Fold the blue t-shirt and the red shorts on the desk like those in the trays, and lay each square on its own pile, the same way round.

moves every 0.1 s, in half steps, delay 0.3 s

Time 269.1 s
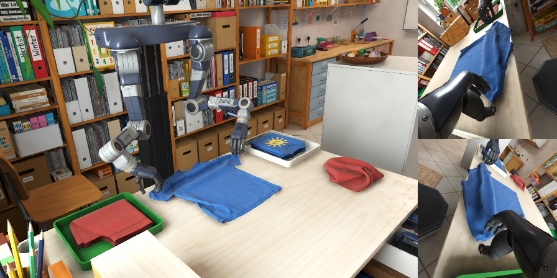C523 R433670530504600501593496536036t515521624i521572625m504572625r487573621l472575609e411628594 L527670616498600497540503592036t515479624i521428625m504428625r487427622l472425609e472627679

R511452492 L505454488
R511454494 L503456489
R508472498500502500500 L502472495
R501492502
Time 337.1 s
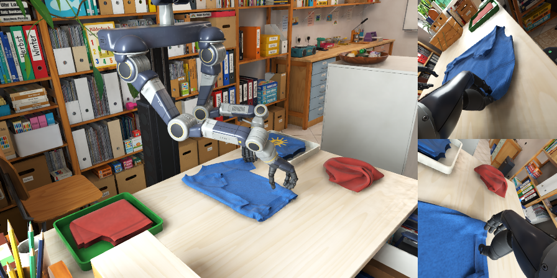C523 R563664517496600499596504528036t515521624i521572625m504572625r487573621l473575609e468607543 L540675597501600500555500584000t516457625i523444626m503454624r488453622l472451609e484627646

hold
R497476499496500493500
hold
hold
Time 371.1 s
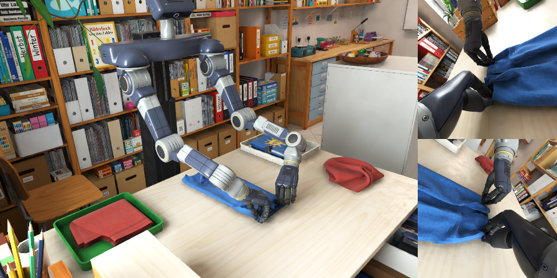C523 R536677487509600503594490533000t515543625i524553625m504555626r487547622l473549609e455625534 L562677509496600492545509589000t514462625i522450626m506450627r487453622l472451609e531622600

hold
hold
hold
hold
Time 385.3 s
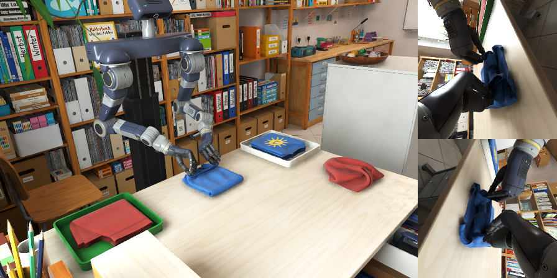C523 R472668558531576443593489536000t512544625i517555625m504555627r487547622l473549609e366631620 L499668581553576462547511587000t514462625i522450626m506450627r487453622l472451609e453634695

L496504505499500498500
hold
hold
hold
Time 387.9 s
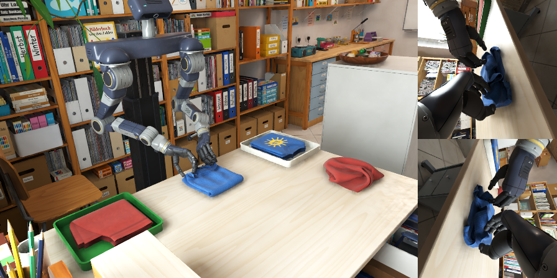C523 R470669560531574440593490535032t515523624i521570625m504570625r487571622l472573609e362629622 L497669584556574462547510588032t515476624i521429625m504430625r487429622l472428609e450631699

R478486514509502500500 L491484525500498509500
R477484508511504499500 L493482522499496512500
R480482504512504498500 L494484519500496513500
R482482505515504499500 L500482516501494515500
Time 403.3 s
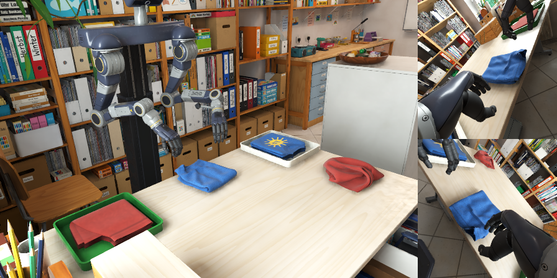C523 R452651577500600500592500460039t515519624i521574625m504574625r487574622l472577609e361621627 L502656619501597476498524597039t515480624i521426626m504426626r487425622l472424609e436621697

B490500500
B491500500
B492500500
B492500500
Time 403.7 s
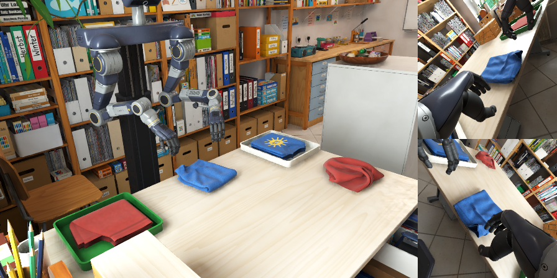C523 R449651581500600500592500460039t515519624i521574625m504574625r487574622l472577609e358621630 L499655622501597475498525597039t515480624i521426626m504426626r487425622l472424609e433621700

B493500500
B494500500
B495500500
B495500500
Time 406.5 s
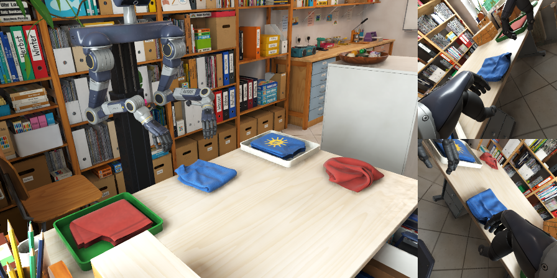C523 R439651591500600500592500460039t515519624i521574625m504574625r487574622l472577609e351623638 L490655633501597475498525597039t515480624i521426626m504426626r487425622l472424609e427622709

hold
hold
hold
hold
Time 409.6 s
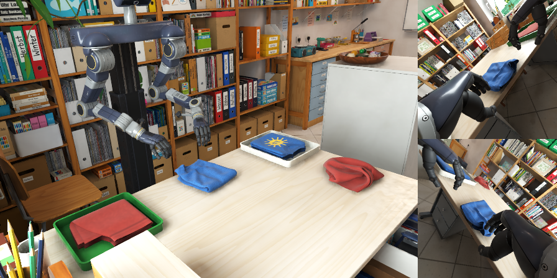C523 R441660585533594491590466473040t515519624i521574625m504574625r487574622l472577609e340616642 L481662621508590458483543589039t515480624i521426626m504426626r487425622l472424609e419616716

R515532485494494480500 L488530470489490497500
R511526487496496484500 L492524477492492498500
R510516493497498490500e516508500 L496518488495496498500
R506508499497498495500e504504495 L499510498497498499500
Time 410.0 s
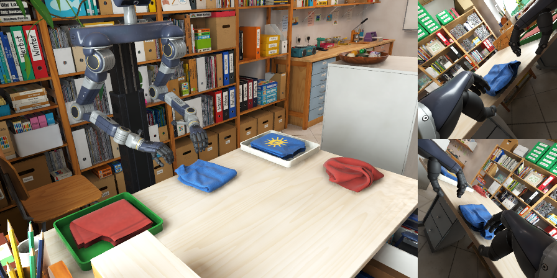C523 R444667581547587489585451479040t515519624i521574625m504574625r487574622l472577609e336616633 L478668613514586451477551583039t515480624i521426626m504426626r487425622l472424609e419616716

Re498500496
hold
R499500503
hold
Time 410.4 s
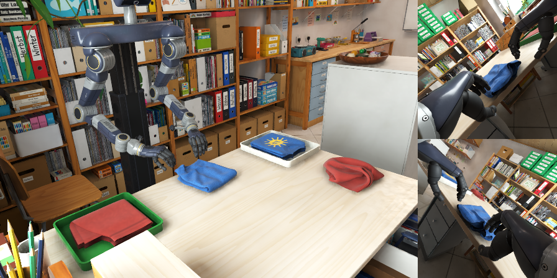C523 R446670579553584488582446482040t515519624i521574625m504574625r487574622l472577609e340618633 L478671610516584448475554580039t515480624i521426626m504426626r487425622l472424609e420617715

hold
R501500502 L501502502
hold
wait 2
R504508500 L502508499
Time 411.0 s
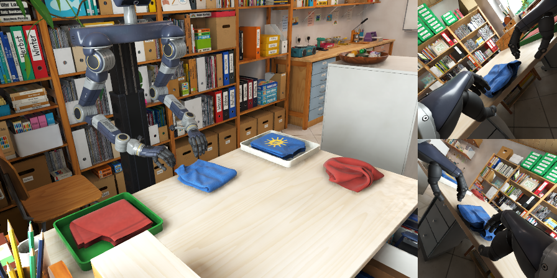C523 R446669579553584488582446482040t515519624i521574625m504574625r487574622l472577609e340618633 L478670610516584448475554580039t515480624i521426626m504426626r487425622l472424609e420617715

R508512498 L502514495
R513516495 L503518489
R514520492 L503520485
R518518491 L502516483
R518514491 L505512484
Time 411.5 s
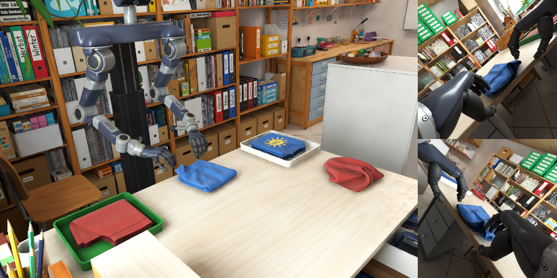C523 R447670578553584488582445482040t515519624i521574625m504574625r487574622l472577609e341619632 L478671609516584448475554580039t515480624i521426626m504426626r487425622l472424609e421617714

R519508492 L504510482
R520504491 L506506481
R521504489 L507504480
R519502490 L508504477
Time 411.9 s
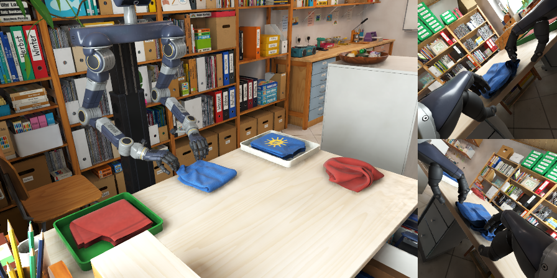C523 R451673576553584488582445482040t515519624i521574625m504574625r487574622l472577609e346621631 L479674605516584448475554580039t515480624i521426626m504426626r487425622l472424609e423620711

R517502493 L506504481
R513502495 L505502488
R508502498 L502504495
hold
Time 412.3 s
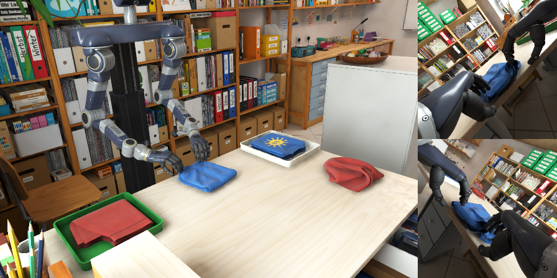C523 R455674573553584488582446482040t515519624i521574625m504574625r487574622l472577609e350623629 L481675600516584448475554580039t515480624i521426626m504426626r487425622l472424609e428622709

hold
hold
hold
R495502503t500492500i500509500m500509500r500509500l500507500 Lt500495500i500505500m500505500r500506500l500505500
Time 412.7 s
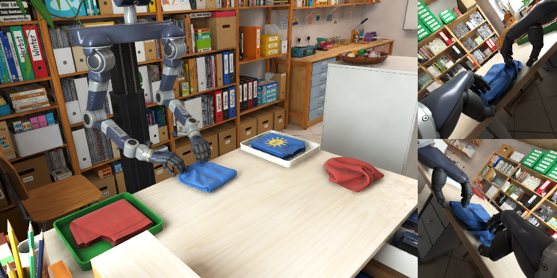C523 R457674572553584488582446482040t515519624i521574625m504574625r487574622l472577609e352624628 L481675598516584448475554580039t515480624i521426626m504426626r487425622l472424609e430623708

R491500505499500498500t500490500i500510500m500510500r500510500l500510500
R489500508t500490500i500508500 Li500506500m500505500r500506500l500505500
R487502509500500496500t500491500 Lt500497500i500506500m500506500r500506500l501505500
R484502509t501492500 Lt500497500i500506500r500506500l501505500
R484500509498500496500t501495500 Lt500501500i500506500m500506500r500506500l500505500
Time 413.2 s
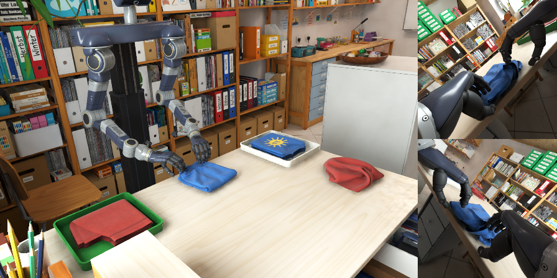C523 R456673573554583488581445482053t515515624i521582625m504582625r487583622l472585609e351624628 L481675598516584448475554580031t515476624i521430626m504430626r487431622l472428609e430623708

R485498510498500496500t500501500 Li500506500m500506500r500506500l500505500
R484498509500502496500 Li500506500m500506500r500506500l500505500
R485498510500500496500 Li500506499m500506499r500506499l500505500
R485498510498500496500 Li500506499m500506499r500506499l500505500
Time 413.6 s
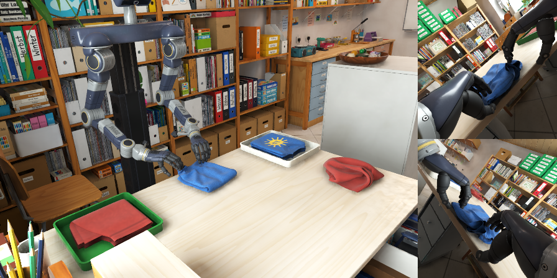C523 R453673574556582487580443483062t515506624i521584625m504584625r487584622l472587609e349623630 L481675598516584449475554580023t515476624i521437626m504437626r487438622l472434609e430623708

R485498510498500496500t500501500 Li500505500m500505500r500506500l500505500
R487498509500500496500 Li500504500m500504500r500505500l500505500
R489500508 Li500505500m500505500r500505500l500505500
R491502505499500498500 Li500505499m500505500r500505500l500506500
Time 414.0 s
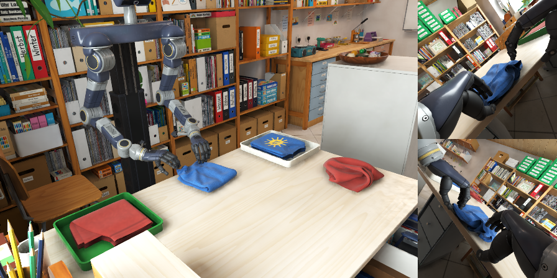C523 R450672575558580487578440482060t515508624i521584625m504584625r487584622l472587609e346621633 L481675598516584448475554580018t515477624i521444625m504443625r487445621l472440609e430623708

R495502503 Li500505499m500505500l500506500
Lt500492499m500501499
Lt502479495i499508496m500504497
Lt503471491i498513494m501506496
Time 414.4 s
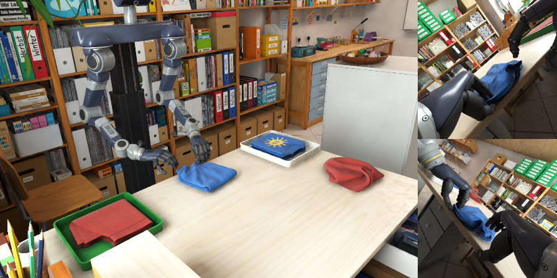C523 R447671576560579486577439483060t515509624i521584625m504584625r487584622l472587609e345620635 L481675598516584448475554580012t515477624i521450625m504450626r487452622l472448610e430623708

Lt502479494i499510496m501506498
Lt501485496i497509497m500504499
Lt500488497i495508497m500505499
Lt501486496
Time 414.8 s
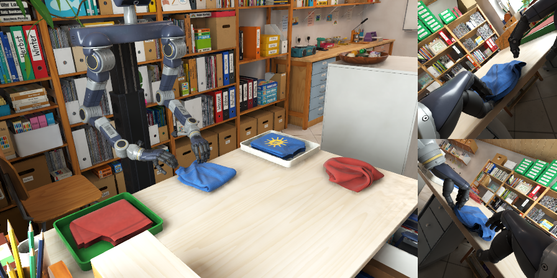C523 R447671577560579486577439483060t515509624i521584625m504584625r487584622l472587609e345620635 L481675598516584448475554580000t516467623i524453625m504452624r487453622l472451609e430623708

Li499509496
hold
hold
hold
R505502502
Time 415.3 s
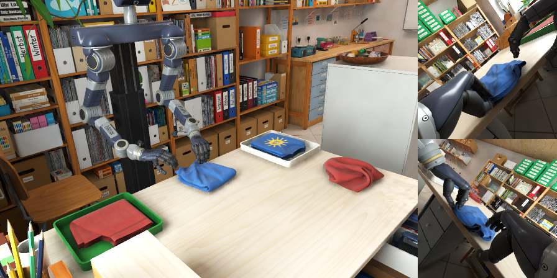C523 R447671577560579486577439483060t515509624i521584625m504584625r487584622l472587609e345620635 L481675598516584448475554580000t514467624i520452625m504453625r487453622l472451609e430623708

R512502498
R518502495
R519502492
R519502492e507506483
R520502494
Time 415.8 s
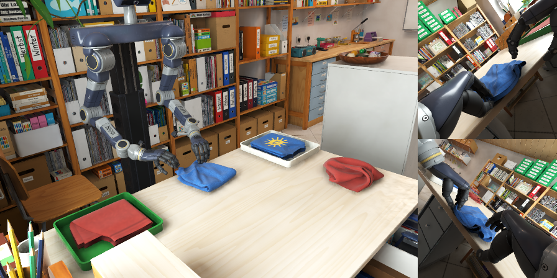C523 R449671576560579487577439483060t515509624i521584625m504584625r487584622l472587609e346621634 L481675598516584448475554580000t514467624i520452625m504453625r487453622l472451609e430623708

R520502496
R520502494501500502500
R517504493
R513504495499500503500
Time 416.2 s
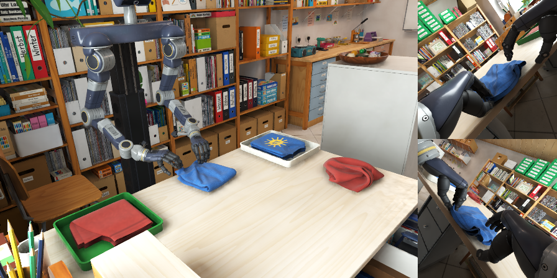C523 R453671574560579487577439483060t515509624i521584625m504584625r487584622l472587609e348622631 L481675598516584448475554580000t514467624i520452625m504453625r487453622l472451609e430623708

hold
hold
R499502503
hold
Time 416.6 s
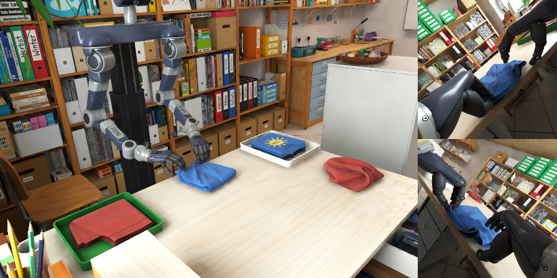C523 R457672572559580487578440482060t515509624i521584625m504584625r487584622l472587609e351624629 L481675598516584448475554580000t514467624i520452625m504453625r487453622l472451609e430623708

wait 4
Rt500506500i500495500m500495500r500495500l500494500
hold
R501504502501500502500t500505500i500495500m500495500r500495500l500495500
Rt500504500i500495500m500495500r500495500l500495500
R499504503499500503500t500504500i500495500m500495500r500495500l500494500
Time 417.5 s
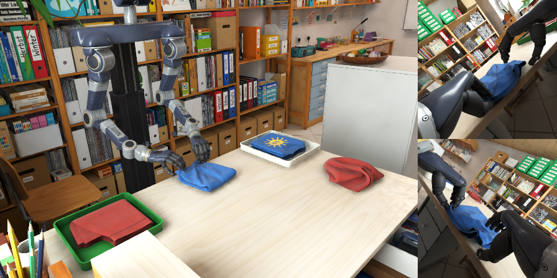C523 R457672572559580487578440483054t515512624i521581625m504581625r487582622l472583609e352624629 L481675598516584448475554580000t514467624i520452625m504453625r487453622l472451609e430623708

R499504503t500504500i500495500m500495500r500495500l500495500
R499504503501500502500t500504500i500495500m500495500r500494500l500495500
R501504502501500502500t500504500i500495500m500495500r500494500l500495500
R502504504t500504500i500495500m500495500r500494500l500495500
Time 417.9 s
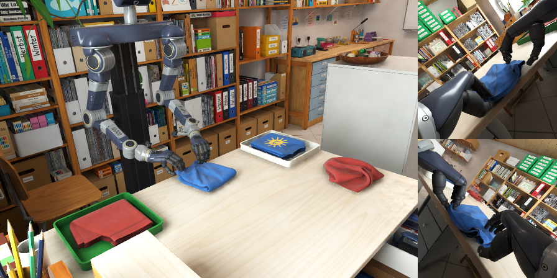C523 R457672572557581487579441483043t515517624i521575626m504575625r487575622l472576609e352624629 L481675598516584448475554580000t514467624i520452625m504453625r487453622l472451609e430623708

R502506504499500503500t500504500i500495500m500495500r500494500l500495500
Rt500504500i500494500m500495500r500494500l500495500
R499504503501500502500t500504500i500494500m500495500r500494500l500495500
R499506503501500502500t500504500i500494500m500495500r500494500l501495500
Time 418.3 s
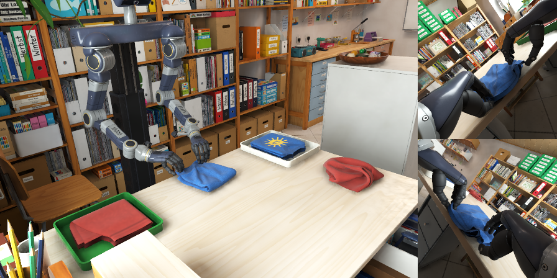C523 R457673572556582487580442482032t515522624i521569626m504569625r487568622l472570609e352624629 L481675598516584448475554580000t514467624i520452625m504453625r487453622l472451609e430623708

Rt500504500i500494500m500495500r500494500l501495500
R501504502501500502500t500504500i500494500m500495500r500494500l500495500
Rt499505500i500494500m500495500r500494500l500495500
Rt499505500i500494500m500495500r500494500l500495500
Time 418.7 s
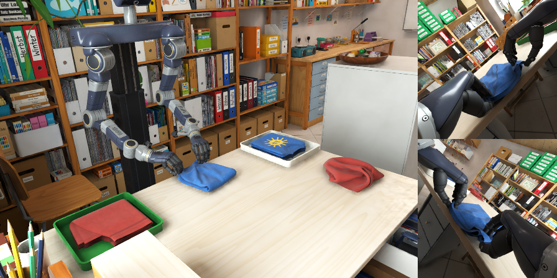C523 R457674572555583488581444482020t515527624i521561626m504562625r487560622l472563609e352624629 L481675598516584448475554580000t514467624i520452625m504453625r487453622l472451609e430623708

R499502503t500505500i500493499m500495500r500494500l500495500
Rt500505500i500493499m500495500r500494499l500495500
Rt500505500i500494499m500495500l500495500
Rt500505500m500495500l500495500
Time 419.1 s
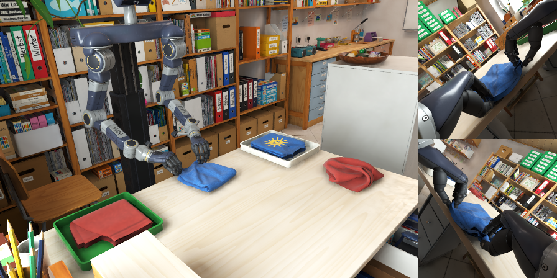C523 R457674572555583488581444482008t515532624i521554626m504556625r487552622l472557609e352624628 L481675598516584448475554580000t514467624i520452625m504453625r487453622l472451609e430623708

Rt500507500m500494500
Rt500508499
Rt501511497i499494498m501496498
Rt502524491i498486494m501492495
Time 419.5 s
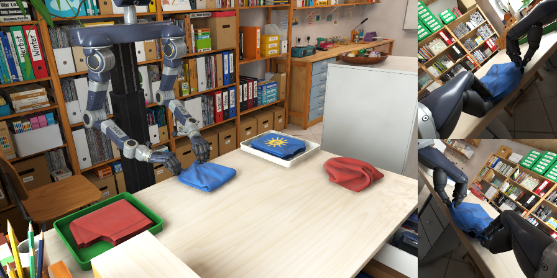C523 R457674572555583488581444482001t515535625i521550626m503551626r487548621l472550609e352624628 L481675598516584448475554580000t514467624i520452625m504453625r487453622l472451609e430623708

Rt504535484i498480491m502489494
Rt505537482i499479490m502488493
hold
hold
Ri498480490
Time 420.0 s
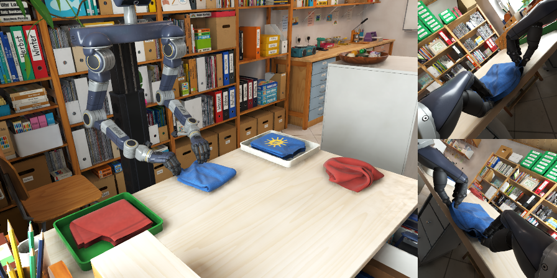C523 R457674572555583488581444482000t515536625i519550625m504550626r487548621l472549609e352624628 L481675598516584448475554580000t514467624i520452625m504453625r487453622l472451609e430623708

hold
hold
hold
Rm500491495
hold
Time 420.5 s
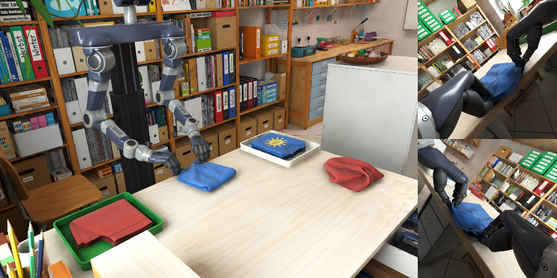C523 R457674572555583488581444482000t517537625i522550626m505547625r487548621l472549609e352624628 L481675598516584448475554580000t514467624i520452625m504453625r487453622l472451609e430623708

R501498502 L501500502
R502494499498500501500 L503494501
R504486495 L506488499
R507480492499500503500 L509482495
R509476491 L511478494
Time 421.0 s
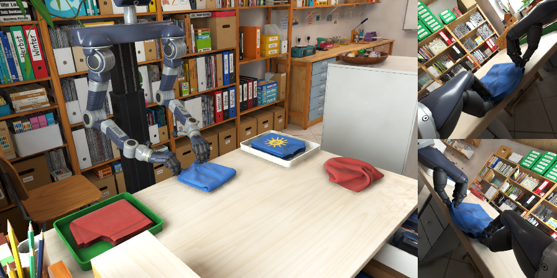C523 R457673572554583488581444482000t517537625i522550626m506548625r487548621l472549609e352624628 L482674598516584448475554580000t514467624i520452625m504453625r487453622l472451609e430623708

R510476490501500502500 L512478493
R511478487 L514478492
R513480486 L514480492
R513480486 L516480491
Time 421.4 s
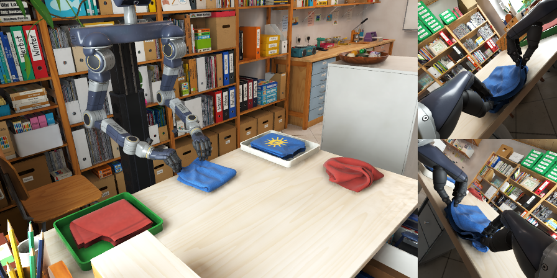C523 R459668570553584488582445482000t517537625i522550626m506548625r487548621l472549609e352624627 L484669597516584449475554580000t514467623i520452625m504453625r487453622l472451609e431623708

R516482487 L516480491
R515482485 L518482491
R516482483 L518482488
R517484482 L518484488
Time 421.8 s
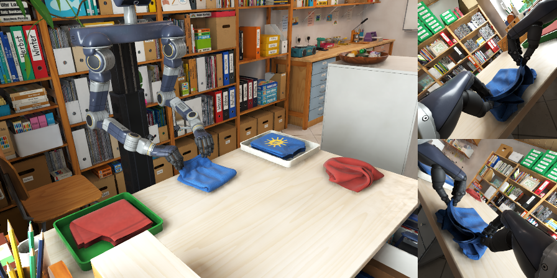C523 R461664567553584488582446482000t517537625i522550626m506548625r487548621l472549609e356625627 L487664594516584449475554580000t514467623i520452625m504453625r487453622l472451609e432624706

R518486483 L518484488
R515488485 L519488490
R512492489 L514492492
R509496495 L508496498
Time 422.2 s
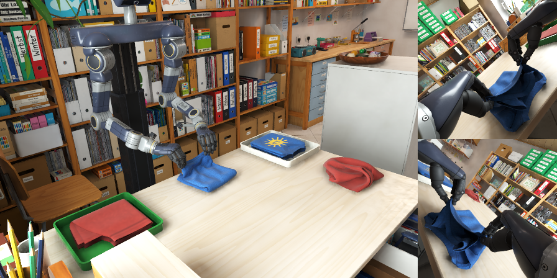C523 R465660562553584488582446482000t517537625i522550626m506548625r487548621l472549609e361627625 L491660591516584449475554580000t514466623i520452625m504453625r487453622l472451609e434625703

R503500501
hold
hold
hold
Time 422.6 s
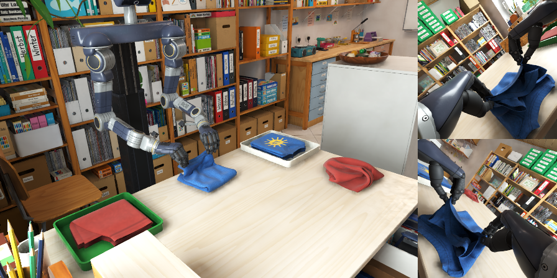C523 R468658560553584488582446482000t517537625i522550626m506548625r487548621l472549609e366627624 L493658589516584449475554580000t514466623i520452625m504453625r487453622l472451609e437626701

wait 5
R502498499 L504498500
R507494496 L507494496
R510490493501500502500 L510490493500500500500
R510486490 L511488492503500501500
R516482487499500503500 L515484490
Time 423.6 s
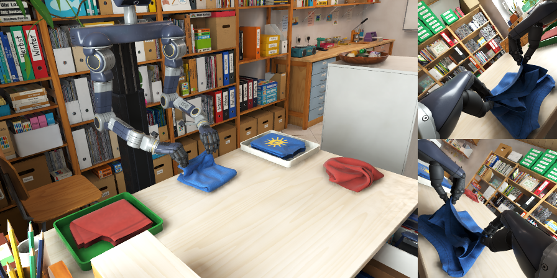C523 R468658560553584488582446482000t517537625i522550626m506548625r487548621l472549609e366627624 L493658589516584448475554580000t514466623i520452625m504453625r487453622l472451609e437626701

R519480485500500504500 L518480488503500501500
R523476483500500504500 L522476486503500501500
R524474481500500504500 L525474482503500501500
R526472477500500504500 L524472478504500503500
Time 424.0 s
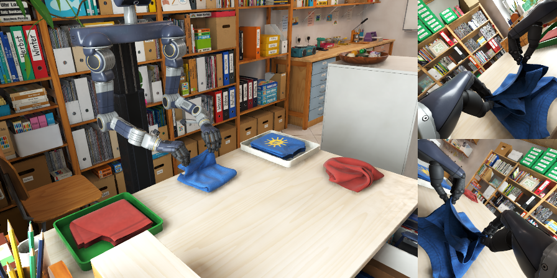C523 R470655558552585489582447481000t517537625i522550626m506548625r487548621l472549609e371628623 L495655587516585450474553581000t514466623i520452625m504453625r487453622l472451609e441627699

R529472473500500504500 L528472476505500502500
R531472474500500504500 L530472475505500502500
R531472474501500506500 L530474475505500502500
R531474474501500506500 L529474473
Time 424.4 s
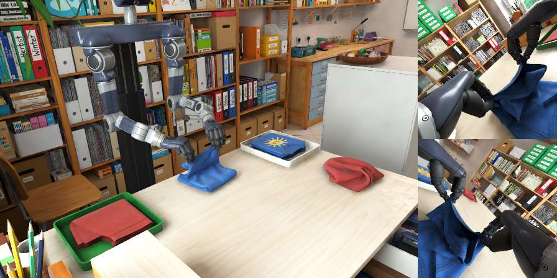C523 R475649552549586489584450481000t517537625i522550626m506548625r487548621l472549609e380628620 L501649582515586452474550582000t514467623i520452625m504453625r487453622l472451609e449628695

R532474471500500504500e566482476 L532474471503500501500
R538474468501500506500 L538474468505500502500
R543472466501500506500 L540472465508500502500
R543472461501502506500 L541472462506500503500
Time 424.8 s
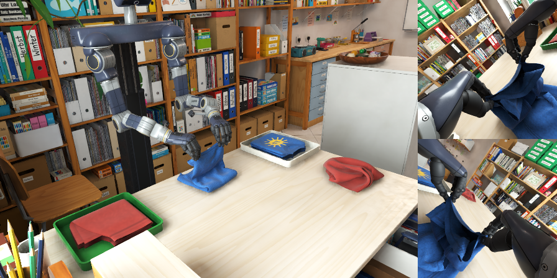C523 R482643546545589490586454481000t517538625i522550626m506548625r487548621l472549609e392626615 L507643576514588456473547584000t514467624i520452625m504453625r487453622l472451609e461628689

R544472463501500506500 L541474462505500502500
R538474466501500506500 L538476466505500502500
R534478470501500506500 L532478471505500502500
R527484479500500504500 L526482477
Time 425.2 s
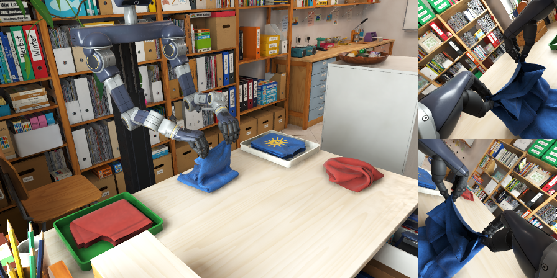C523 R491637538541591491588458480000t517538625i522550626m506548625r487548621l472549609e406620609 L516637568512591460473542587000t514467624i520452625m504453625r487453622l472451609e474624680

R519488485499500503500 L517490484502500499500
R505498497 L505498497
R491508509 L494506510
R477520521498502496500 L478520523497500499500
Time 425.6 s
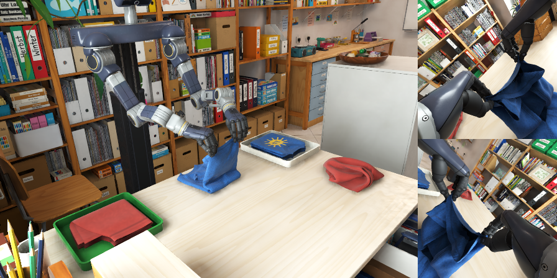C523 R499632531537593492590462480000t517538625i522550626m506548625r487548621l472549609e415614601 L523632561511593464472538588000t514467624i520452625m504453625r487453622l472451609e483619672

R467528531 L465530532496500500500
R463534536500500496500 L461534537496500500500
R464534535500500496500 L464534535495500498500
R468536533497500495500 L470536532496500497500
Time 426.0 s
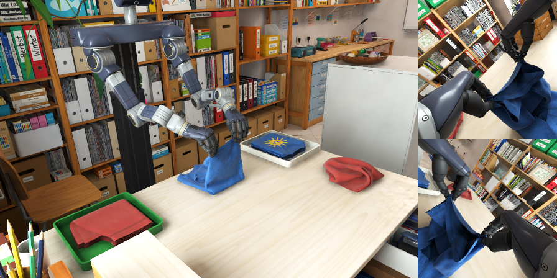C523 R498634532537592491590462480000t517538625i522550626m506548625r487548621l472549609e414615602 L523634562512592464472538588000t514467624i520452625m504453625r487453622l472451609e482619673

R470534529497500495500 L470536529495500498500
R471534527499498494500 L472534529495500498500
R471534527499498494500 L472534529495500498500
R471536527499500494500 L472536529495500498500
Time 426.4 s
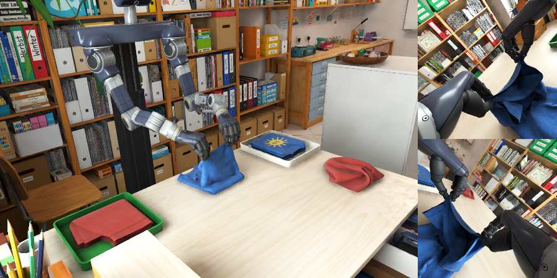C523 R491640538540591491589459480000t517538625i522550626m506548625r487548621l472549609e404622609 L515640568512591461473541587000t514467624i520452625m504453625r487453622l472451609e472625681

R472536529499500494500 L474536528493500499500
R472536529499500494500 L474536528493500499500
R474536528499500494500 L474536528494500497500
R474536528499500494500 L474536528494500497500
